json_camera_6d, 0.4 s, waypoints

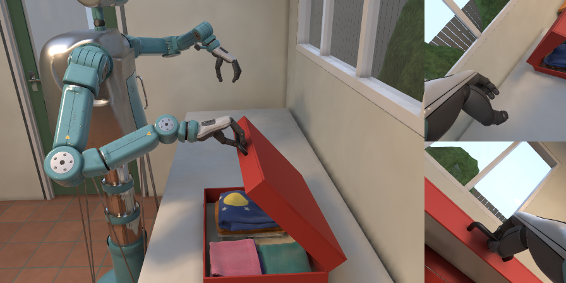R 87 8 1021, 74 61 27, 67 -69 -26, 0, tips 16 44 123, 22 51 126, 5 41 122. L 65 -267 1501, 4 92 38, -97 -6 25, 41, tips 15 -19 124, 21 -75 125, 4 -75 125. Base. Camera 749, -5 -92 -38
{"right": {"position": [0.087, 0.008, 1.021], "rotation": [-0.029, -0.378, 0.925, 0.670, -0.695, -0.262], "gripper": 0.000, "thumb": [0.016, 0.044, 0.123], "index": [0.022, 0.051, 0.126], "middle": [0.005, 0.041, 0.122]}, "left": {"position": [0.065, -0.267, 1.501], "rotation": [-0.254, 0.378, -0.890, -0.966, -0.060, 0.250], "gripper": 0.041, "thumb": [0.015, -0.019, 0.124], "index": [0.021, -0.075, 0.125], "middle": [0.004, -0.075, 0.125]}, "base": [0.000, 0.000, 0.000]}

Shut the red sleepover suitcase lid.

{"right": {"position": [0.060, 0.030, 1.028], "rotation": [-0.030, -0.378, 0.925, 0.672, -0.693, -0.262], "gripper": 0.000, "thumb": [0.020, 0.070, 0.109], "index": [0.018, 0.026, 0.113], "middle": [0.005, 0.036, 0.119]}, "left": {"position": [0.064, -0.267, 1.500], "rotation": [-0.254, 0.379, -0.890, -0.966, -0.060, 0.250], "gripper": 0.041, "thumb": [0.015, -0.019, 0.124], "index": [0.021, -0.075, 0.125], "middle": [0.004, -0.075, 0.125]}, "base": [0.000, 0.000, 0.000]}
